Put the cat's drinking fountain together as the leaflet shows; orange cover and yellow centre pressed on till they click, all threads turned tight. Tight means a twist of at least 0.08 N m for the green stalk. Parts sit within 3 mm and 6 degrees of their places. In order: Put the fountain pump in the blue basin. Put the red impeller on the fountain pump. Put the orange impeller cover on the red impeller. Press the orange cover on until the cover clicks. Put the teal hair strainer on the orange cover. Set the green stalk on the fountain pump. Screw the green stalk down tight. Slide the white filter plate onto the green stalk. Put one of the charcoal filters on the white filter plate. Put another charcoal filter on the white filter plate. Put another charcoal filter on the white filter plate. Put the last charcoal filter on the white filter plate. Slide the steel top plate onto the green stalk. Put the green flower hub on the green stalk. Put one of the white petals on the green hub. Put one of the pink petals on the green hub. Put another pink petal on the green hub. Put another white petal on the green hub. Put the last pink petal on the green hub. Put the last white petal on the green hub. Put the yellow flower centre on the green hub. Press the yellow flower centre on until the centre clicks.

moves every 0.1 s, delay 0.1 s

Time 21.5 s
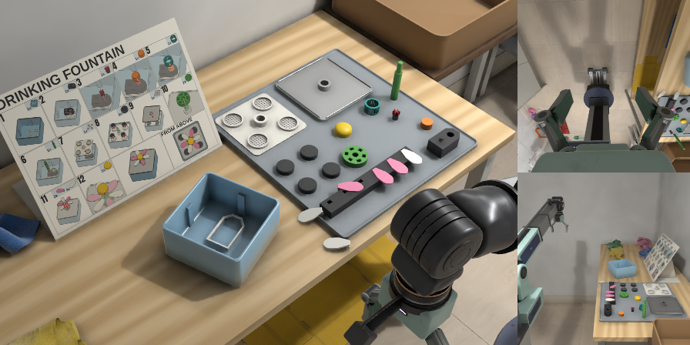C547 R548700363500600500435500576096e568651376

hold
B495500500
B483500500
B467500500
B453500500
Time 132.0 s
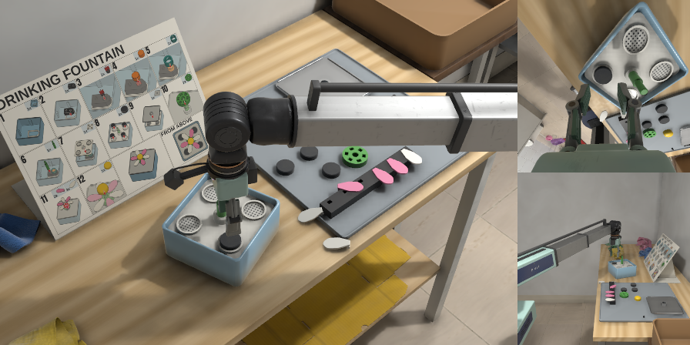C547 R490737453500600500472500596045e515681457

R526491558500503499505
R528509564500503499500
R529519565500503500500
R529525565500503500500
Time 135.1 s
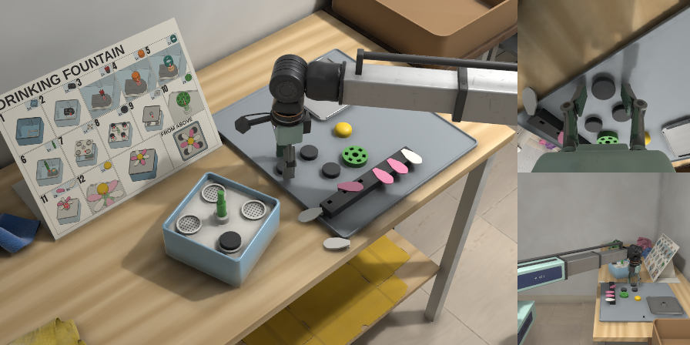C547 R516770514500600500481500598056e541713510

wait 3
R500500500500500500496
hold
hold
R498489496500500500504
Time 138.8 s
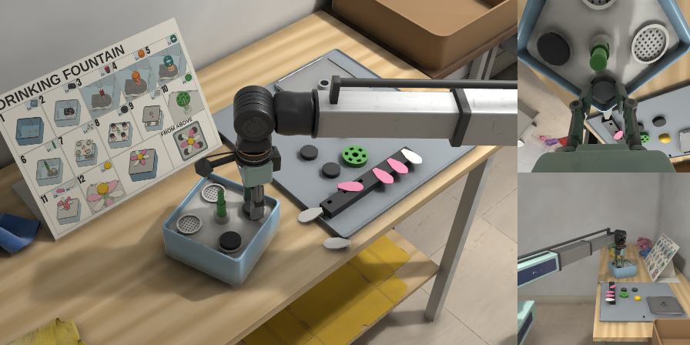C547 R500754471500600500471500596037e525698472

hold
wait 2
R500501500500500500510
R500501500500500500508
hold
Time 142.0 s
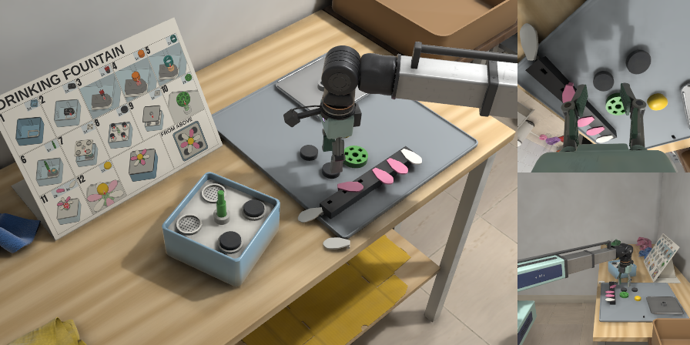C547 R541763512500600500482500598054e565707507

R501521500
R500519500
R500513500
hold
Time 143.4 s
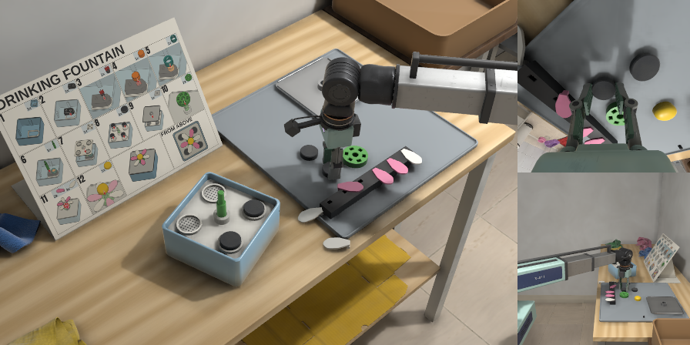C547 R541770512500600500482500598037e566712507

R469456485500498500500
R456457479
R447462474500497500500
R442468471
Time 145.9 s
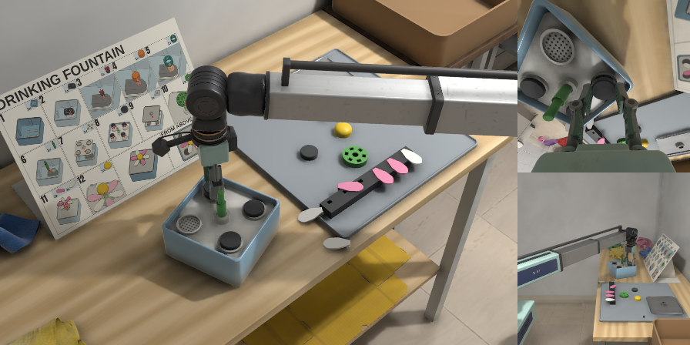C547 R480752481500600500472500596037e505696481

R500507500
R500507500
R500507500
hold
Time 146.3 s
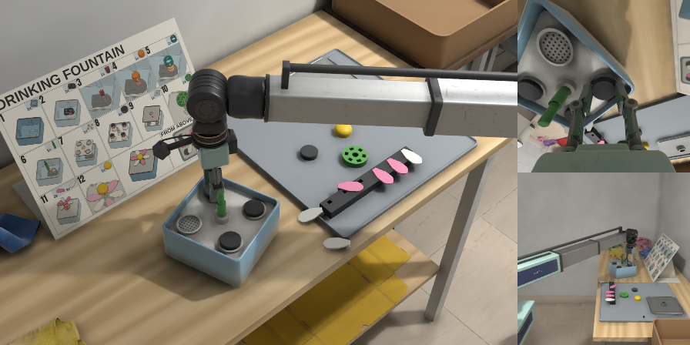C547 R480754481500600500471500596037e505698481

hold
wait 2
R500501500500500500510
R500501500500500500508
hold
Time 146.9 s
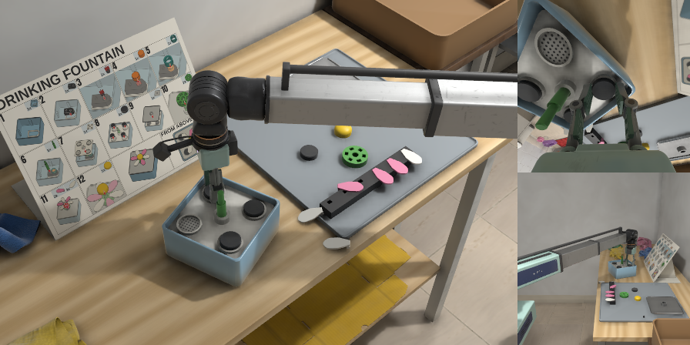C547 R480755481500600500471500596037e505699481

hold
hold
hold
R500486500
R502474502
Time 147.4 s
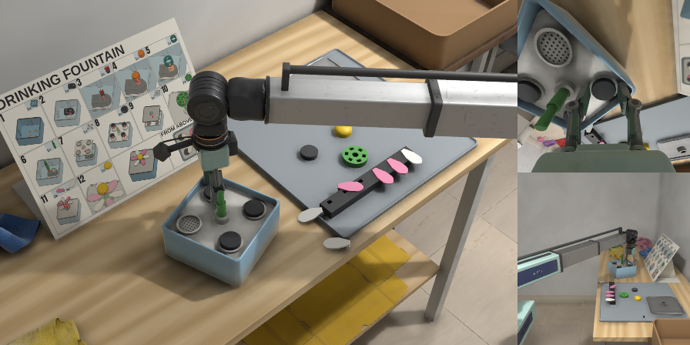C547 R480755481500600500471500596045e505699481

R513466511500501500500
R526469522500502500503
R540485535500503500500
R549500542500503500505
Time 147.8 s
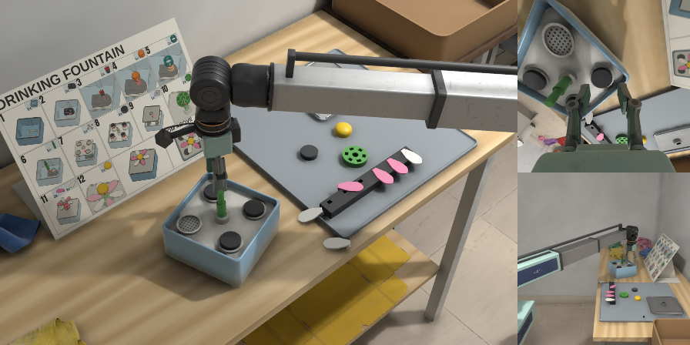C547 R484746485500600500472500596045e511691486

R553512547500503500500
R555518549500503500500
R556520549500504500500
R557521549500504500503
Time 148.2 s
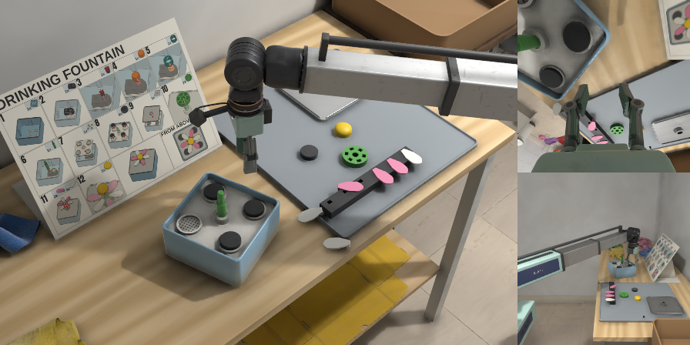C547 R500749499500600500475500597050e527694499

R557521549
R557520549501503499500
R555521548501503499500
R551522544501503500500
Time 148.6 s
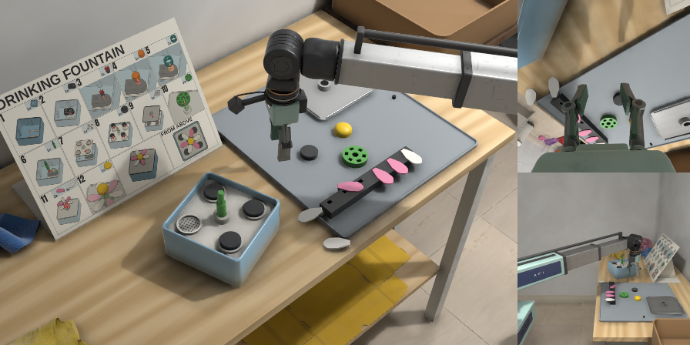C547 R515755512500600499478500598053e540699509

R538523533500503500500
R525522522500502500503
R512516511500501500503
R505509505500500500503
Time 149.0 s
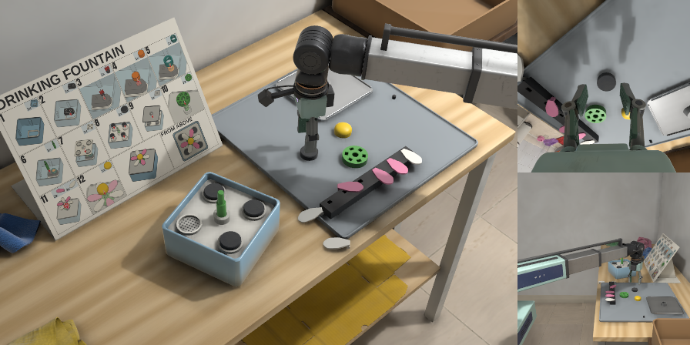C547 R528761524500600500481500598053e553705518

R502504501500500500503
hold
hold
hold
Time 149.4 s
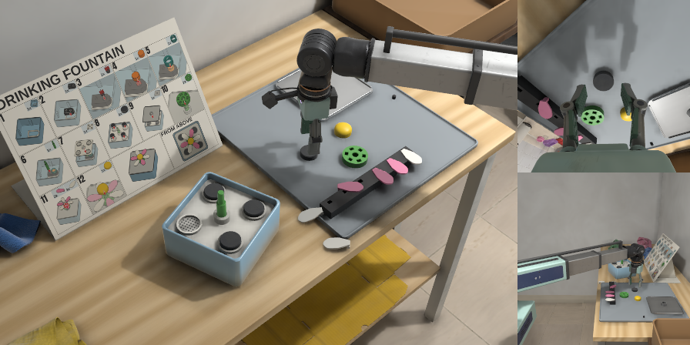C547 R530764525500600500482500598056e554707519

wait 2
R499508500501500499500
R499515500
R499520500
R500519500
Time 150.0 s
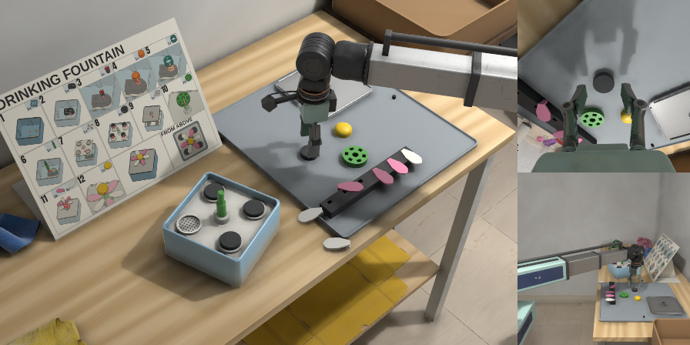C547 R529766525500600500482500598056e554708519

hold
R500507500
hold
R500501500500500500478
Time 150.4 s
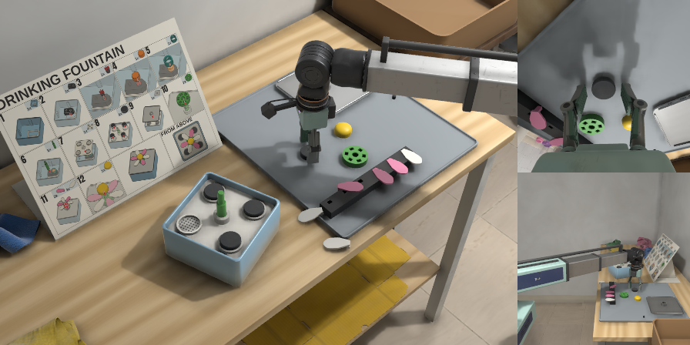C547 R529770525501600501482500598056e553712519

hold
hold
hold
hold
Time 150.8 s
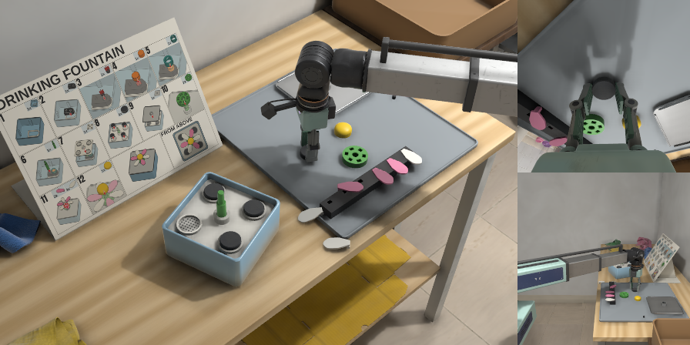C547 R530770525501600501482500598037e553712519

hold
R500500500500500500496
hold
hold
R496489496500500500505
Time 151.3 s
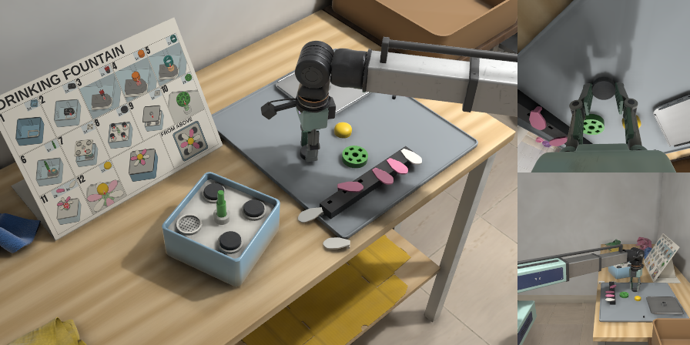C547 R530770525501600501482500598036e553712519

R491479491500499500490
R479469479
R468466467500498500500
R460465458
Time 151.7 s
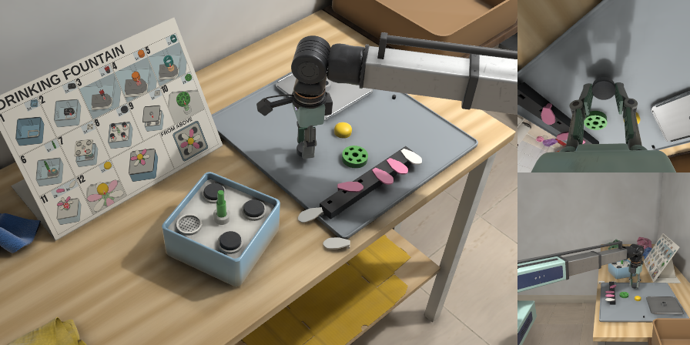C547 R526764522501600501481499598036e551708517

R455466453500498500500
R454466452500498500500
R454467452
R454467451499498500500
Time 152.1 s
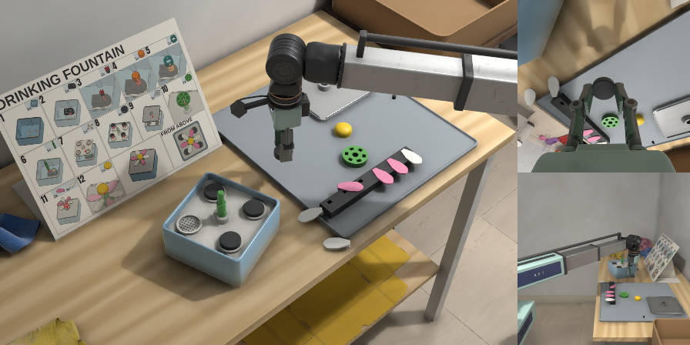C547 R513754508501600501479499598036e539699505

R454466452499498500500
R453466451499497501500
R453467451
R454466451500497501500
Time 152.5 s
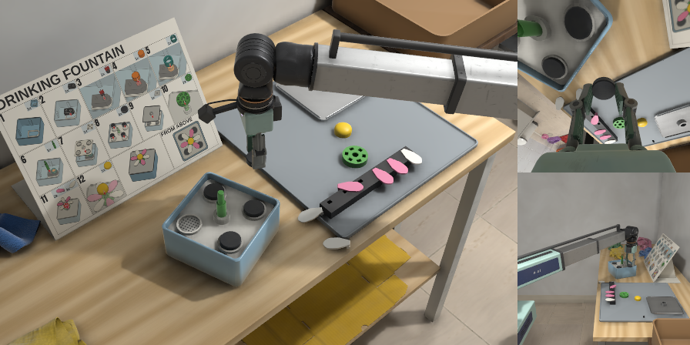C547 R499743493501600500477500597036e525690493

R454467451
R453469451500498500500
R452472450500498500507
R452482450500498500500
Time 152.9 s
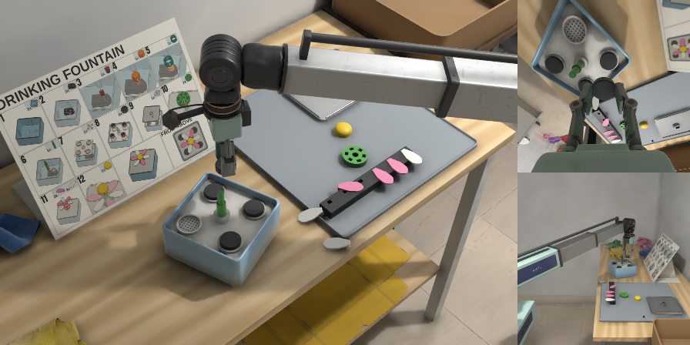C547 R483732476500600501474499597036e507679476

R454494452500497500500
R464514462
R475532474
R487547486
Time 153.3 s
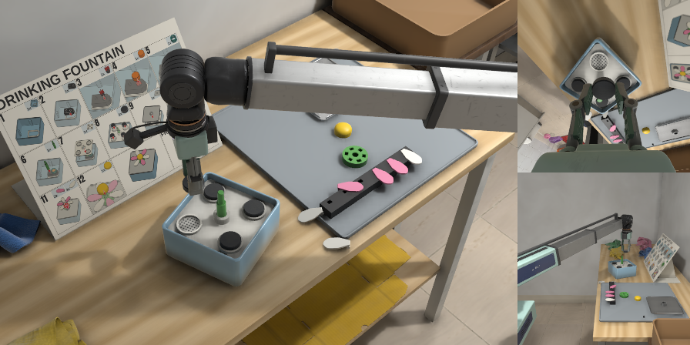C547 R471732464500600501472499596036e497677466

R494552494
R498546497
R500536499
R500522500
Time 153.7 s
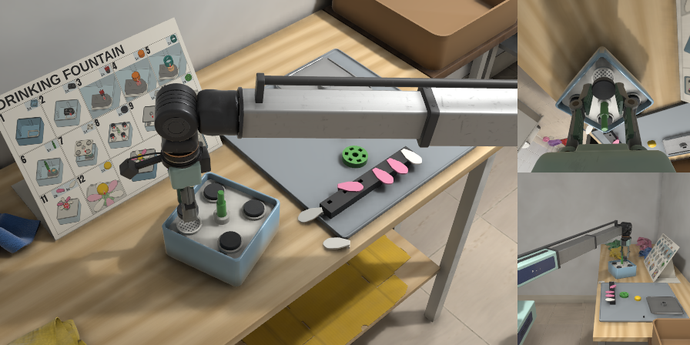C547 R469747461500600501472499596036e494690463

hold
hold
hold
hold
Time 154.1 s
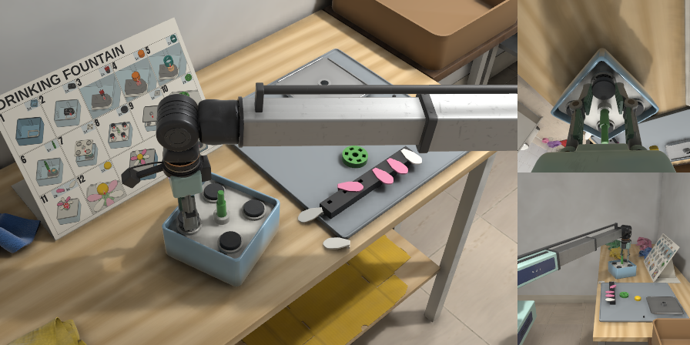C547 R469751462500600501472499596036e494695463

hold
R500502500499500500500
R500505500
R500507500
R500507500
R500507500
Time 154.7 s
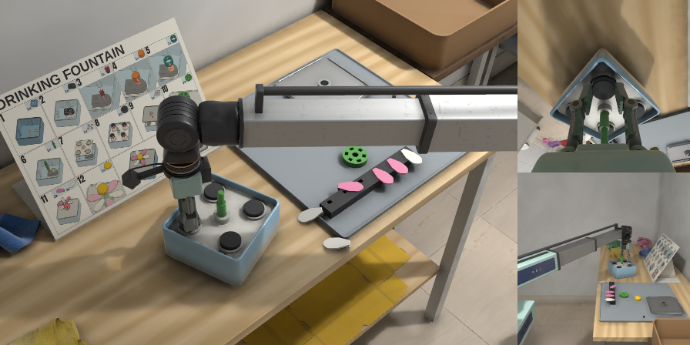C547 R469753462500600500472500596036e494697463

R500507500
R500507500
hold
hold
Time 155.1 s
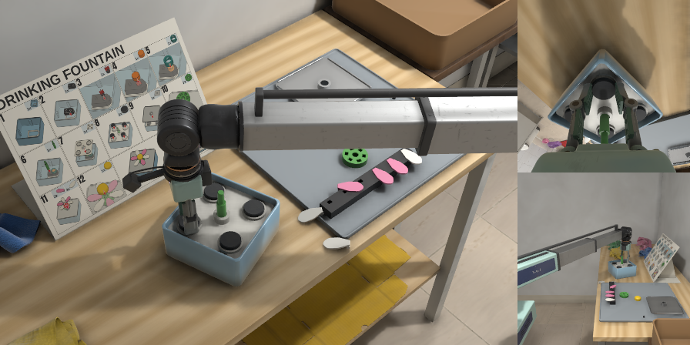C547 R469754462500600500472500596036e494698463

hold
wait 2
R500501500500500500510
R500501500500500500508
hold
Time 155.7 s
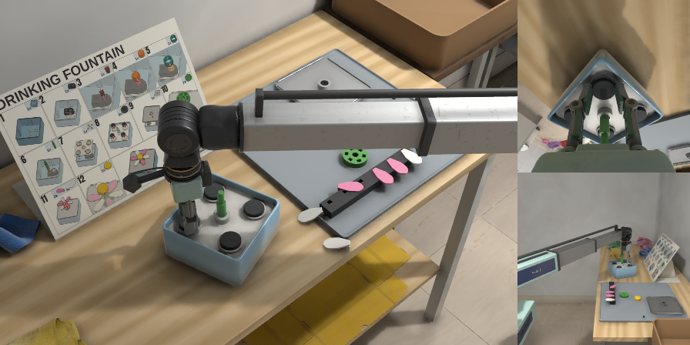C547 R469755462500600500472500596043e494699463

R500500500
hold
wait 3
R500486500
R500470500
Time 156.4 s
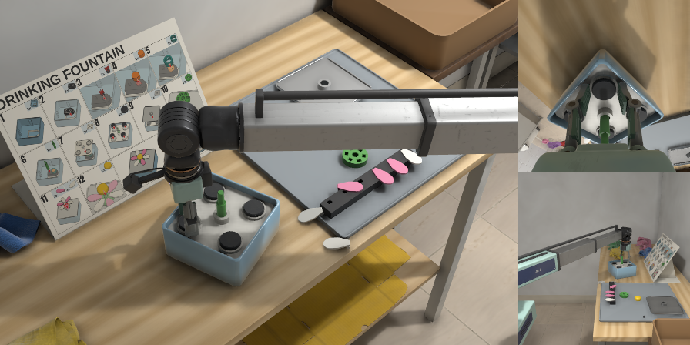C547 R469755461500600500472500596045e494699463

R500449501
R502437504
R510437516
R519445531
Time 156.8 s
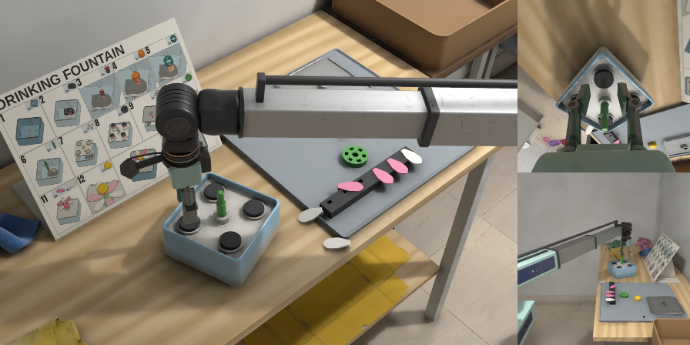C547 R469743462500600500472500596045e494688463

R529465547
R536483558
R539500563
R540510566
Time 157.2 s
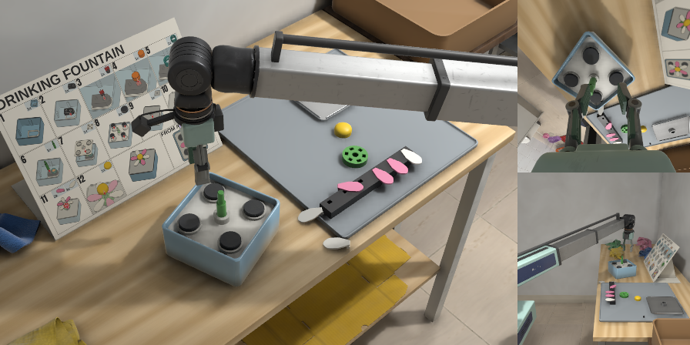C547 R476730473500600500472500596045e501676474

R540515566500499500500
R540518566
R540519566
R540519565
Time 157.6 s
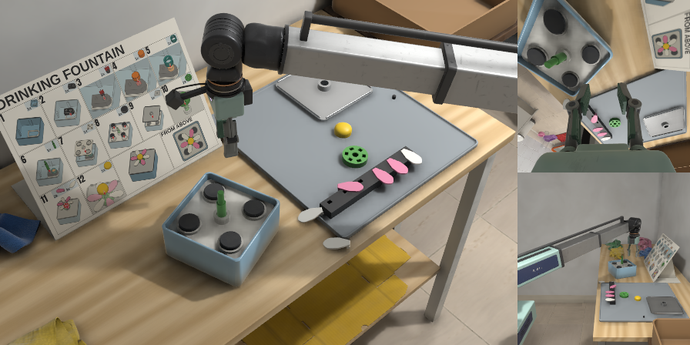C547 R488733493500600500471500596045e513679492

R540519565
R540519566
R540519566
R540519566
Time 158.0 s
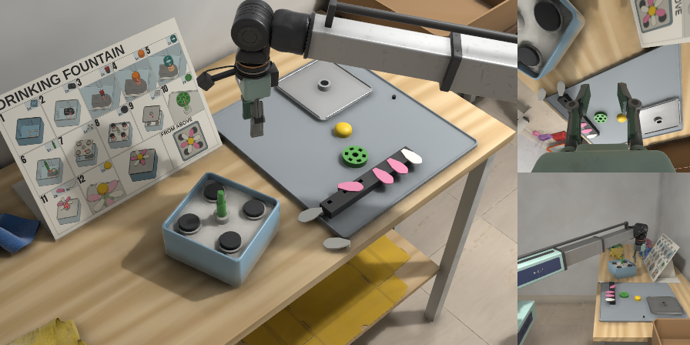C547 R502740516500600499471501596045e528686514

R540519565
R540519565
R540519565
R540519566501499500500
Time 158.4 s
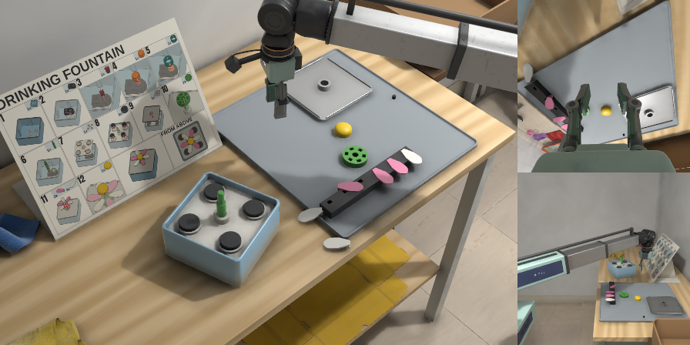C547 R512745534500600499471500596045e537690528

R540519566
R540519566
R540519565
R540519565
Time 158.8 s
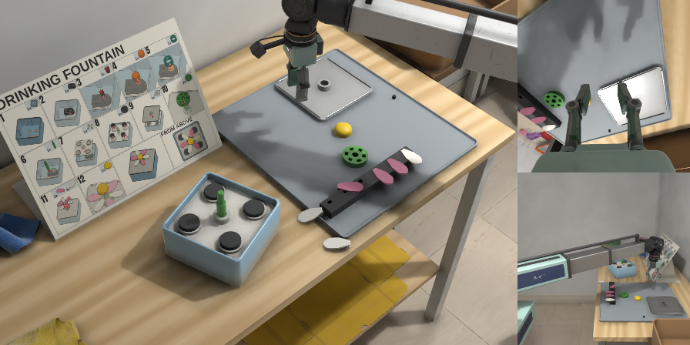C547 R524751554500600500470500595045e548695545

R539520563
R537521560
R528522545
R518522529
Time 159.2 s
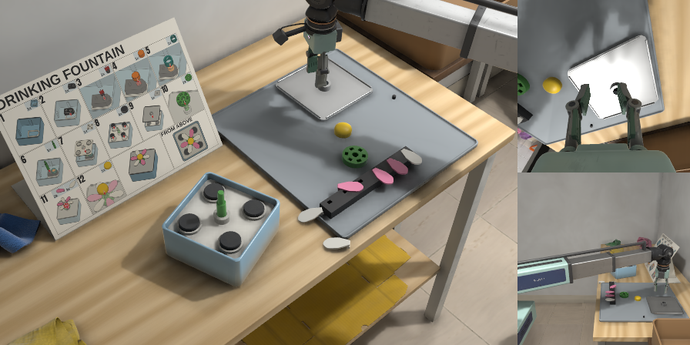C547 R536757573500600500470500595045e559701562

R509516514
hold
hold
hold
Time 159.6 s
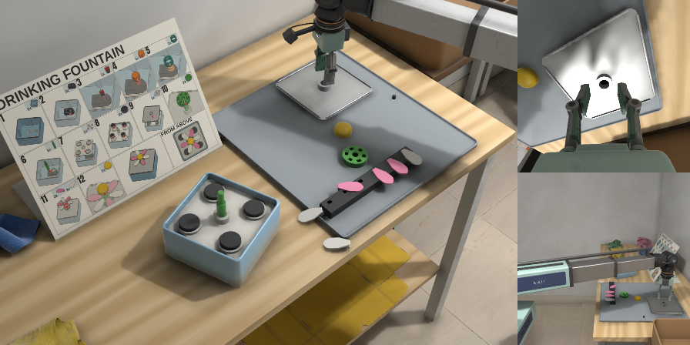C547 R541762581500600500470500595045e563705568

R500501500
hold
R500502500
R500509500500499499500
R501516500
